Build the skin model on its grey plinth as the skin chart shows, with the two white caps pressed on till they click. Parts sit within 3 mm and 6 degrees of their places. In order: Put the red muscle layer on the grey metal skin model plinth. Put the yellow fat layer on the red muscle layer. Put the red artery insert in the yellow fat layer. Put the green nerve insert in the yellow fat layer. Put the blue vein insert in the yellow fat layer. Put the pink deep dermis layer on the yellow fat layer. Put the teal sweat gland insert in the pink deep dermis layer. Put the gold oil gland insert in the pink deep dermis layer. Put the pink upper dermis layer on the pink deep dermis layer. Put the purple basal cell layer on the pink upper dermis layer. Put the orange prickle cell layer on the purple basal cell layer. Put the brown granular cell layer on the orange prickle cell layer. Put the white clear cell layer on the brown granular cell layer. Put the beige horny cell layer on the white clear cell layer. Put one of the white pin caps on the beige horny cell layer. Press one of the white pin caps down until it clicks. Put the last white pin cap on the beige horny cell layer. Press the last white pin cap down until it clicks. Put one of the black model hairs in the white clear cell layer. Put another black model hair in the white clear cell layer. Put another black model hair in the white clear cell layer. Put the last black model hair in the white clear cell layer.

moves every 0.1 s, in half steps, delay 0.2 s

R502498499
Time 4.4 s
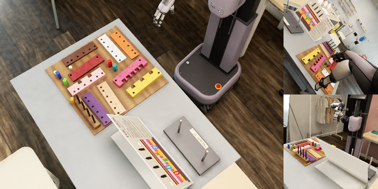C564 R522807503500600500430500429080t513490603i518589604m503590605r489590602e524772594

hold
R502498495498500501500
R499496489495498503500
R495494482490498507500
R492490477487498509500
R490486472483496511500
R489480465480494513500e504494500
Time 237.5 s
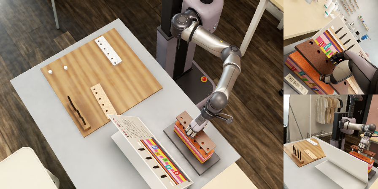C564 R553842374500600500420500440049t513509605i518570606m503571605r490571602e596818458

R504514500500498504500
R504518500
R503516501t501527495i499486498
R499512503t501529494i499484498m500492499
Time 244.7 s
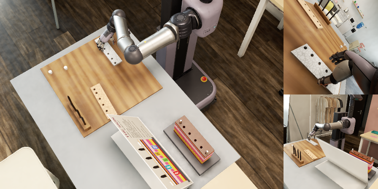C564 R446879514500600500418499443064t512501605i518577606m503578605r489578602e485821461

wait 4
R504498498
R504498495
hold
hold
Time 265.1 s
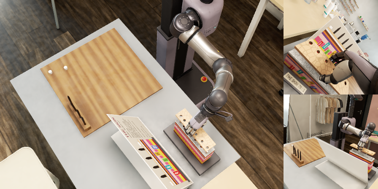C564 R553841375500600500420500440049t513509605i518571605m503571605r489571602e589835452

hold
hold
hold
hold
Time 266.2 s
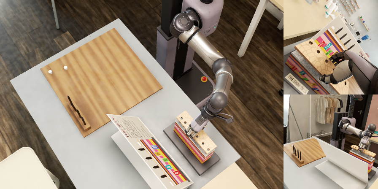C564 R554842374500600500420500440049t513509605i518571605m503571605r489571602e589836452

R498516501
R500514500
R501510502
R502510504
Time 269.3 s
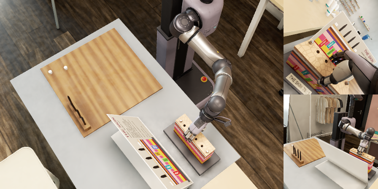C564 R553849374500600499420500440065t513501605i518578606m503578605r489578602e589840454

R416472573500502500500t500511500i500490500m500488500r500489500e503508505
R406498583t500509500i500496500m500495500r500495500e502520508
R402516588t500503500i500495500m500496500r500496500e497528508
R400524589t500503500i500496500e494530505
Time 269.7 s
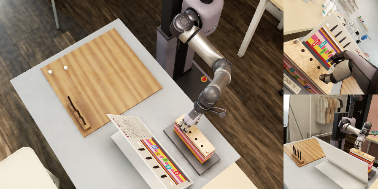C564 R545839381501600498420500440042t513511605i518567606m503565606r489565602e589837453

R399524587t500502499i500497499m500498499e486526498
R398524585t500510498i500494499m500496499e479522491
R397524583t500501500i500499500m500499500e473518483
R397524583503502501500m500501500e465516476
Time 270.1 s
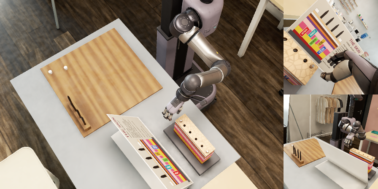C564 R527843396501600499420500440032t513516605i518562605m503561605r489562602e588842454

R397524583e457512470
R396522582i500501500m500501500e450508465
R396524582e439504462
R395524580500502500500e433500458
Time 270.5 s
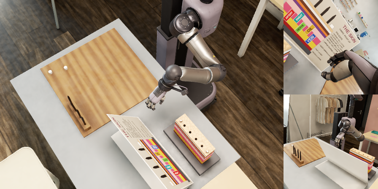C564 R508847411501600499420500441030t513518604i518560605m503561605r489562602e583845450

R395524580e421500458
R394522578e412500458
R391522577e400494460
R391522577e394492465
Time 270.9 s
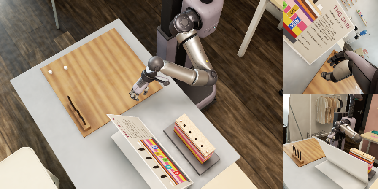C564 R490852425501600500419501441030t513518605i518561605m503561605r489561602e571845443

R392524575501502502500e389490474
R392524575e385492483
R391524573e378486492
R390524574e377482499
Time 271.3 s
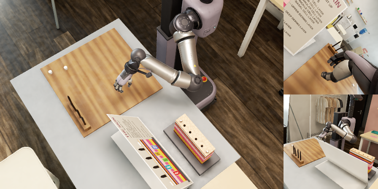C564 R470856439501600500419501442030t513518605i518561605m503561605r489561602e552844437

R389524572e379482510
R390522571e381482519
R390522569499502503500e382482530
R390522569
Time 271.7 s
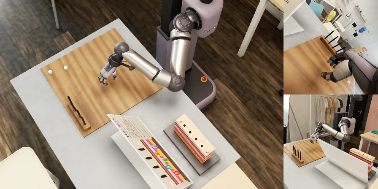C564 R451861451501600500419501442030t513518605i518561605m503561605r489561602e530841436

R389524567
R388524566501502502500
R387524564
R387522564
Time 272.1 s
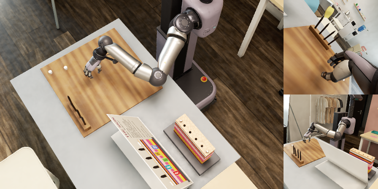C564 R431866464500600500418500442031t513518605i518561605m503561605r489561602e510837442

R387522564501502502500
R386522562
R388522559
R394522556
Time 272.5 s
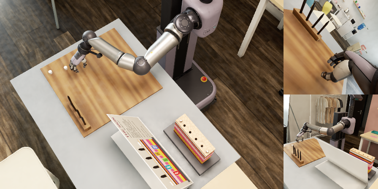C564 R410870475501600500418501443031t513518605i518561605m503561605r489561602e492829455

R417526544
R446528531
R473522514
hold
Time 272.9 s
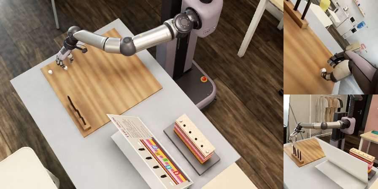C564 R391875486501600500418501443031t513518605i518561605m503561605r489561602e477820476

hold
hold
hold
hold
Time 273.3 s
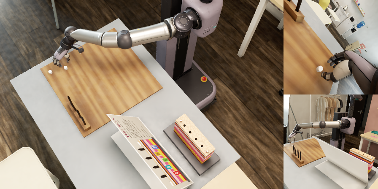C564 R387878487500600500418500443031t513518605i518561605m503561605r489561602e475820482

hold
R507498496
R508498494
hold
R505498497
hold
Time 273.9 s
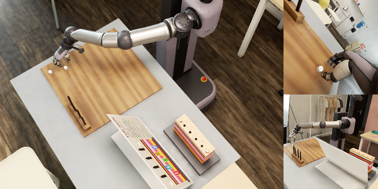C564 R388878487500600500418500443031t513518605i518561605m503561605r489561602e475820481

hold
R503502501
R502518499
R501538497500502500500
R500548496
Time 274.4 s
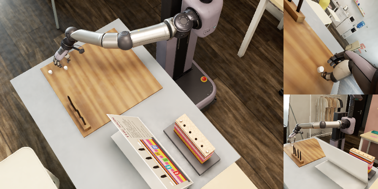C564 R388878487500600500418500443031t513518605i518561605m503561605r489561602e475820481

R501544497
R502528499
hold
hold
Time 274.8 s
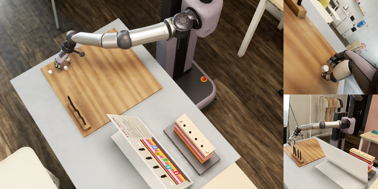C564 R387886486500600500417500444031t513518605i518561605m503561605r489561602e475822484

R504498500t500505500i500496500m500496500r500496500
Ri500495500r500495500
Rt500505500i500495500m500495500r500495500
Rt500505500i500495500m500495500r500495500
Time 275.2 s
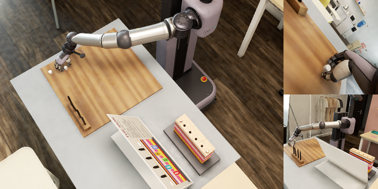C564 R387888486500600500417500444030t513518605i518561605m503561605r489561602e474822484

Ri500495500m500495500r500495500
Rt500504500i500495500m500495500r500495500
Rt500505500i500494500m500495500r500495500
Rt499500500i500499500m500495500r500496500
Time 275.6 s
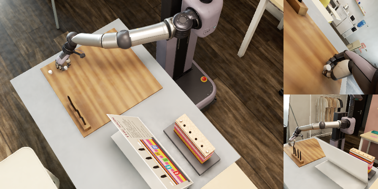C564 R388888486500600500417500444016t513525605i518554605m503554605r489554602e474822484

Rt500505499i500497499m500500499r500495500
Rt501510497i499495498m500500499r500497500
hold
Rt501511497i500494498m500497499r500498500
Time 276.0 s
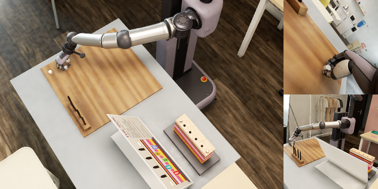C564 R388888486500600500417500444014t513524605i518551606m503551606r489548602e474822484

Rt500509497m500496499
hold
Ri499494498
hold
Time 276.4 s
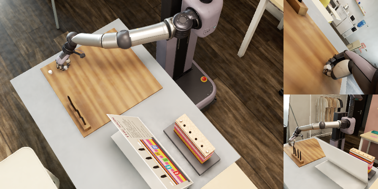C564 R388888486500600500417500444012t513527604i518551606m503552605r489546602e474822484

R504492500
R508468498
R519444490
R550438471
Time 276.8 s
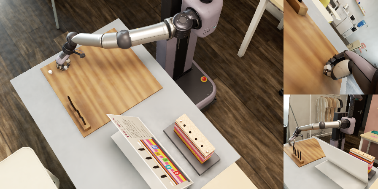C564 R388888486500600500417500444012t513527604i518551605m503552605r489545602e474822484

R583450452
R606462440500498500500
R612468434
R616470432
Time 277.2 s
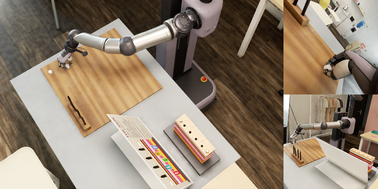C564 R394879482500600500417500444012t513527604i517551605m503552605r489545602e480822470

R616470432e599550414
R617470430
R616470428
R614472429
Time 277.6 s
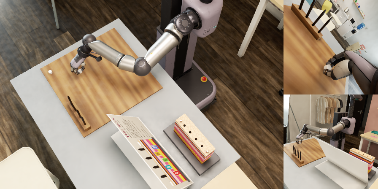C564 R414874471500600501417500444012t513527604i517551605m503552605r489545602e497833451

R614472429499498498500
R614472429e614522463
R614472429e618522472
R613472427e619516481
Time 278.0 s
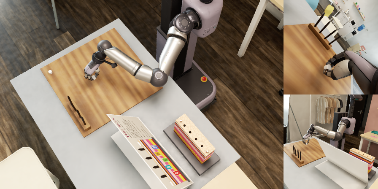C564 R434869458499600500417500444012t513527604i517551605m503552605r489545602e516838440

R612472425e621510489
R610472426e618506497
R609470427e618506506
R609470427e614504515
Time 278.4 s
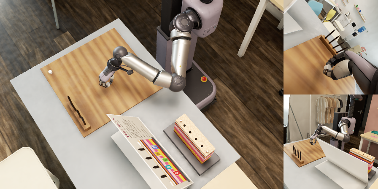C564 R453864445500600500418500443012t513527604i517551605m503552605r489545602e537841436

R608470425e609504522
R608472425499498498500e605504528
R607472424e596500533
R607472424e589496537
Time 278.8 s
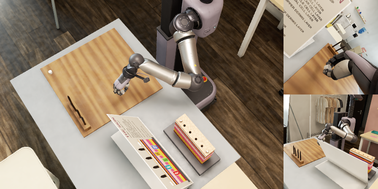C564 R472859432500600500418500443012t513527604i517551605m503552605r489545602e558843438

R606472422e581496539
R604472423t501508498m501496498e570496538
R604472423500498500500e559490535
R604472423e551490532
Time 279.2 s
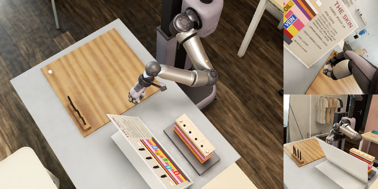C564 R491854418500600500418500443012t513527604i517551605m503552605r489545602e574842444

R603472421e544490529
R602470419e534486523
R600470420e526482516
R602470419e518480509
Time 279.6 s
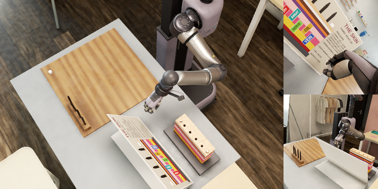C564 R509849403500600500419500442012t513526604i517551605m503551605r489545602e584841450

R600472420e514476504
R600472418e508470498
R600470418498498501500e499468489
R599470417e492466484
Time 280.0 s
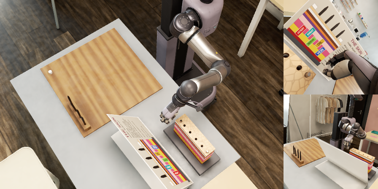C564 R524845390500600500418500442012t513526604i517551605m503551605r489545602e588837452

R599470417e484460479
R597472418
R594474417
R591484420
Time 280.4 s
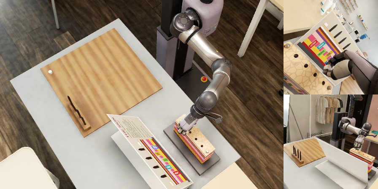C564 R544840373499600500419499442012t513526604i517551605m503551605r489545602e587831449

R585498426
R561520448
R533538473
R511534492
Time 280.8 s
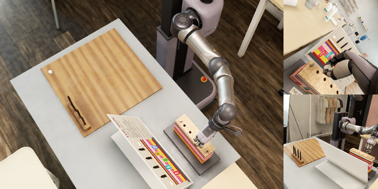C564 R561837358499600500419499442012t513526604i517551605m503551605r489545602e580820443

R504518500
R501504502499498498500
hold
hold
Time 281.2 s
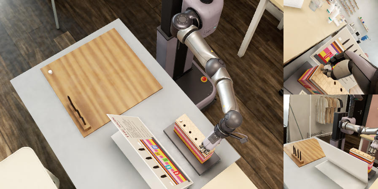C564 R565842354499600500419499441012t513526604i517551605m503551605r489545602e577819442

hold
hold
hold
hold
R498496505
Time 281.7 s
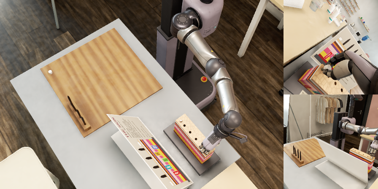C564 R565843354500600500419500441012t513526604i517551605m503551605r489545602e577819442

R497496508
R499496507
hold
hold
hold
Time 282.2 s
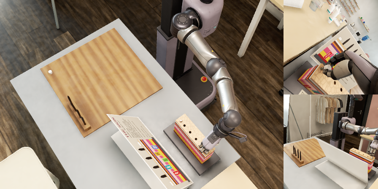C564 R564842355500600500419500441012t513526604i517551605m503551605r489545602e578820442

R500506500
R501514497
R501518497
R500514500
R501512502
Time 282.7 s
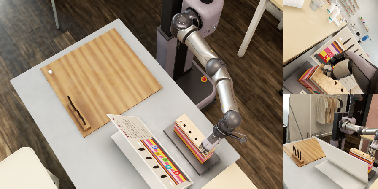C564 R564843354500600500419500441012t513526604i517551605m503551605r489545602e577820442

R502510504
hold
hold
hold
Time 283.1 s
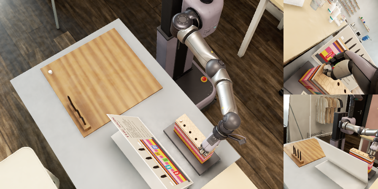C564 R564847354500600500419500441012t513526604i517551605m503551605r489545602e577821442

hold
Rt501505499i500497499m500498499
Rt500499500i500499500m500499500
Rt500498500i500502500m500502500r500502500
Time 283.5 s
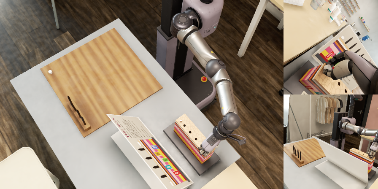C564 R564847354500600500419500441012t513526604i517551605m503551605r489545602e577822442

Rt500497500i500503500m500503500r500503500
Rt500497500i500504500m500504500r500505500
Rt500493500i500508500m500508500r500512500
Ri500507500
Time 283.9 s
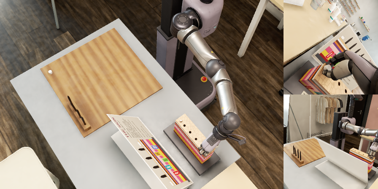C564 R564847354500600500419500441015t513524605i518552605m503552605r489546602e577822442

Rt500496500r500509500
Rr500506500
Ri500501500
hold
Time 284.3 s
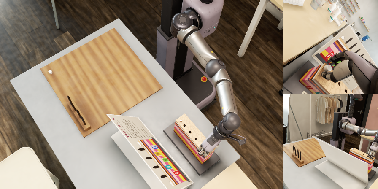C564 R565847354500600500420500441030t513518605i518560605m503560605r489558602e577822442

hold
hold
R500478504
R502462508
R511462521
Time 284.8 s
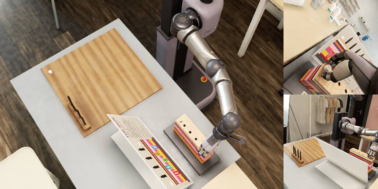C564 R565847354500600500419500441031t512517605i518561605m503561605r489562602e577822442

R519478533
R520498530
R513510520
R505516509
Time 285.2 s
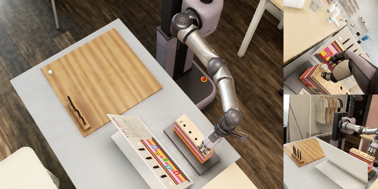C564 R566842356500600499420500441031t512517605i518561605m503561605r489562602e580820444

R500516504
R502516504e498516496
R502520504
hold
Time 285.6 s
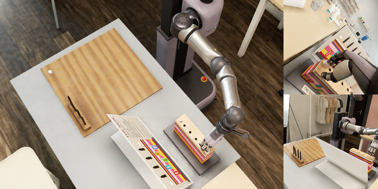C564 R567843358500600499419499441031t512517605i518561605m503561605r489562602e583822446

hold
hold
R497506495t500503499r500498500
R492496489t501508499i499497500m500499500
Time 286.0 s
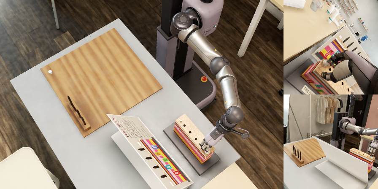C564 R567844359499600498420498441031t512517605i518561605m503561605r489562602e583824446

R484496479t501509499i499496500m500498500
R480502474t500508499m500497500
R486512482t499496501i500502501m500499500
R492520493
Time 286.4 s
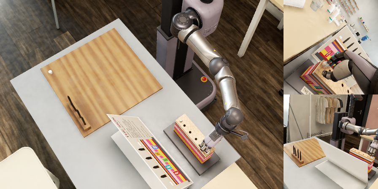C564 R566844357500600499419499441023t513523604i517558605m503560605r489560602e581822444

R500516500
R502508504
hold
Rt500505500i500494500m500496500r500496500
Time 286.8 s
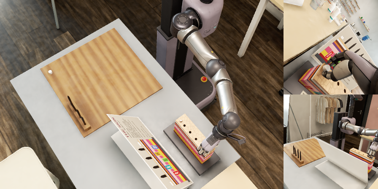C564 R564847354500600500419500441026t512520605i517559606m503559605r489560602e578822442

Rt500506500m500495500r500495500
Rt500506500i500493500r500495500
Rt500504500m500495500r500495500
Rt501504499i500496499m500499500
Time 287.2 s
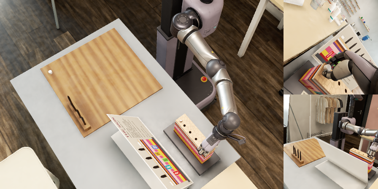C564 R564847354500600500419500441020t512523605i517555606m503556605r489557602e578822442

Rt501506498i500495498r500494500
Rt501504499i500497499
R499494503t500505499i500496499m500499500r500495500
R499492503
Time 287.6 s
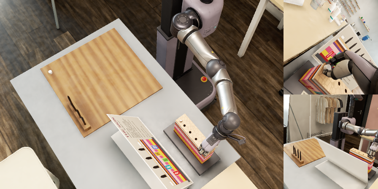C564 R564847354500600500419500441014t513526605i517552606m503553605r489551602e578822442

R499490503
R500490504
R500490504
hold
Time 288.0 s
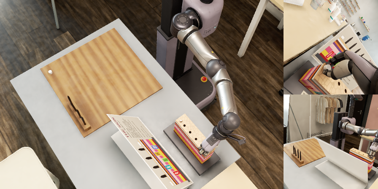C564 R564847354500600500420500441014t512526605i517552606m503553605r489547602e578822442

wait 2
Rt501504499i500497499
Rt500501500i500499500
Rt500499500i500501500m500501500r500501500
Rt500498500i500502500m500503500r500503500
Rt500497500i500503500m500504500r500504500
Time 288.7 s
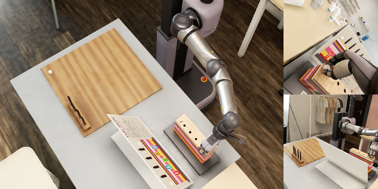C564 R564846354500600500419500441014t512526605i518553606m503553605r489546602e578822442

Rt500496500i500505500m500505500r500505500
R501500502t500494500i500506500m500505500r500511500
Rt500496500m500503500r500508500
Rr500507500
